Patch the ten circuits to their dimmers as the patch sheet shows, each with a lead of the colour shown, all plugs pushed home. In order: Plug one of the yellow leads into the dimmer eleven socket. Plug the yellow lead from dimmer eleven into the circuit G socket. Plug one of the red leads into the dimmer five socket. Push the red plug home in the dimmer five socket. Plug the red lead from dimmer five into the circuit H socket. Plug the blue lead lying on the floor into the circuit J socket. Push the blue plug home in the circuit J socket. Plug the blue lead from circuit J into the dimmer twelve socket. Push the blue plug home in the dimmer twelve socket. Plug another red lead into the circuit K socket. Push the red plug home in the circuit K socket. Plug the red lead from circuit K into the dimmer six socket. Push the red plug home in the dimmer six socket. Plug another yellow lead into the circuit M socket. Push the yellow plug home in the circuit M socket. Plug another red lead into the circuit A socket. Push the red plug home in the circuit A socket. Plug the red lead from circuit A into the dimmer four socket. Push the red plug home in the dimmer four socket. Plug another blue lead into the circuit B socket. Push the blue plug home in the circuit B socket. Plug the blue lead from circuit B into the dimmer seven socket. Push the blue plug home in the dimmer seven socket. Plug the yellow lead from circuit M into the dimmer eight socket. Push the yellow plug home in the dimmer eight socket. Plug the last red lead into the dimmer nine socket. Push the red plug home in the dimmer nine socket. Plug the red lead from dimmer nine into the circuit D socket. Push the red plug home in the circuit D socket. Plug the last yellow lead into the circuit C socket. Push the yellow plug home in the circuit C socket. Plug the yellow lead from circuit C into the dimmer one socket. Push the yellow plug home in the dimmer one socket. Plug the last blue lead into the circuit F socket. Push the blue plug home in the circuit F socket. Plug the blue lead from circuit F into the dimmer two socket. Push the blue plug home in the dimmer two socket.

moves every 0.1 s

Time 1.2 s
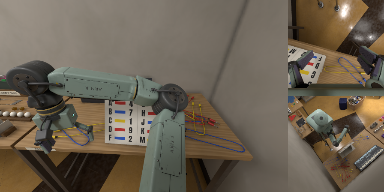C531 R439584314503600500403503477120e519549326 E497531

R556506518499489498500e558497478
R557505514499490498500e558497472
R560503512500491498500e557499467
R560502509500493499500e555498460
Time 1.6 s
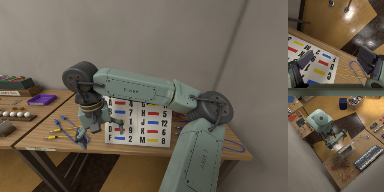C531 R464585320505600500407504462120e545549314 E497531

R559500506499494500500e552501457
R560499503499496500500e549501451
R559498501500498500500e544500446
R560498499500499501500e541504442
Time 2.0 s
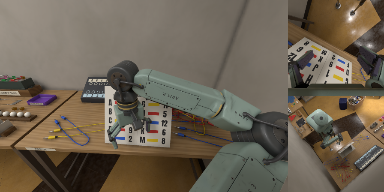C531 R491585321503600500410503457120e567550292 E497531

R560497498500500502500e535504439
R559499499500502501500e528503439
R560501498500502501500e522504440
R557504499500501501500e516509449
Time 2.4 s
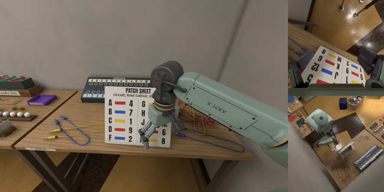C531 R517585319500600500409500459120e580553265 E497531

R553507500500501500500e510506455
R545509501e506505466
R535509502
R526509503
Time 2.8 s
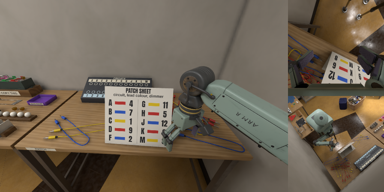C531 R536589320499600500409499459120e584557250 E497531

R517507503
R509504502
R505502501
hold
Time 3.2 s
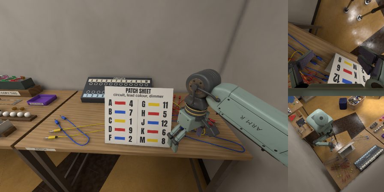C531 R539591320500600500409500459120e584560248 E497531

hold
hold
B503498499
B511493497
B521485495
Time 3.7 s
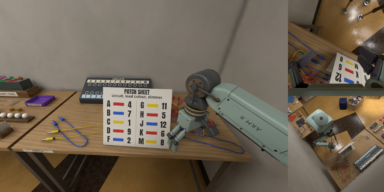C531 R539590320500600500409500459120e584560247 E497531

B530478492
B539472490
B545469488
B550465487
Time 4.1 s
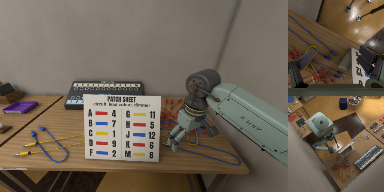C531 R539590320500600500409500459120e585560248 E497531

B551464487
B550464487
B548466488
B544469489
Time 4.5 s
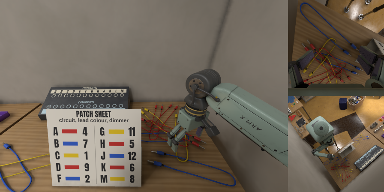C531 R539591320500600500409500459120e582560246 E497531

B536475490
B527481492
B518487495
B508494498
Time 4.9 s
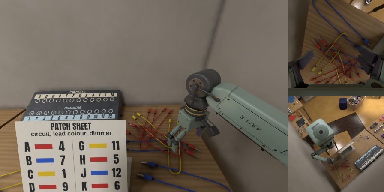C531 R539591320500600500409500459120e584560248 E497531

hold
hold
hold
hold
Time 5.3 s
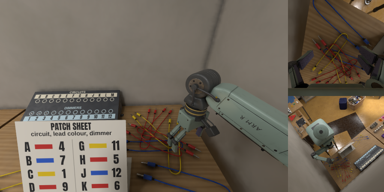C531 R539591320500600500409500459120e584560248 E497531

hold
hold
E500505
E501524
E502549
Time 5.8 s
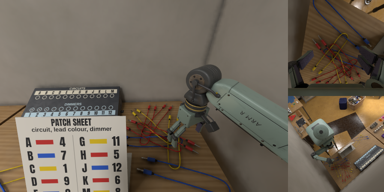C534 R540589321500600500409500460120e584558248 E497534

E502564
E502557
hold
hold
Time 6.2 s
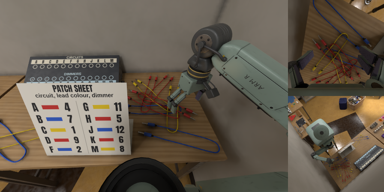C547 R540585323500600500408500460120e585554250 E498546

hold
hold
hold
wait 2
R498499501498501501460
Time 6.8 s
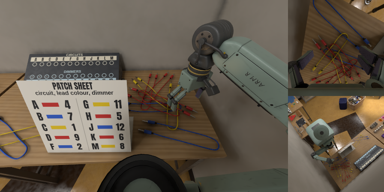C547 R540585323500600499408500461120e585554250 E498547

R496499502496502503460
R493498504494504506460
R491497506491506508460
R488497509487509511460
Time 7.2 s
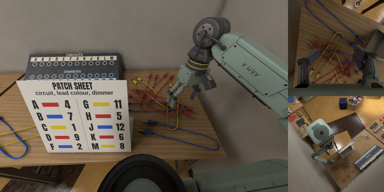C547 R537583325489599488406486469093e584553256 E498547

R486497513486513513460
R486497516488517513460
R487497519491520512460e497499514
R490498524495522509460
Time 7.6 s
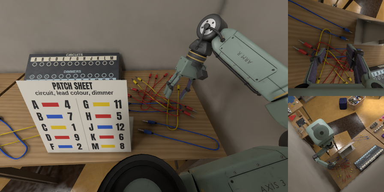C547 R531582333466592479406465498056e583552265 E498547

R493500528500524506468
R497502532505524503500
R502504536509523499500e500495495
R507506539513520494500e499492495
